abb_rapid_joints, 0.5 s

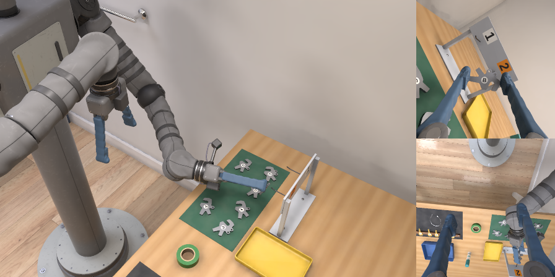R joints 100 37 -79 121 -118 125 -142, 399 -115 292, 0 0 -100, -7 100 0, 124. L joints 37 5 -55 73 -37 -67 -22, 751 38 112, 99 13 -2, 10 -60 80, 64. Camera 879 -654 965, -28 66 -70, 92 40 1
T_ROB_R: MoveAbsJ [100.1,37.2,-79.2,120.6,-117.9,124.7,-142.0], vmax, fine, tool0;
T_ROB_R: g_MoveTo 124.0;
T_ROB_L: MoveAbsJ [36.8,4.9,-55.2,72.9,-36.9,-66.8,-22.3], vmax, fine, tool0;
T_ROB_L: g_MoveTo 63.5;

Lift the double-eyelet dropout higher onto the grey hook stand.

T_ROB_L: MoveAbsJ [37.6,4.3,-55.3,71.0,-37.3,-65.9,-21.7], vmax, fine, tool0;
T_ROB_L: g_MoveTo 58.4;
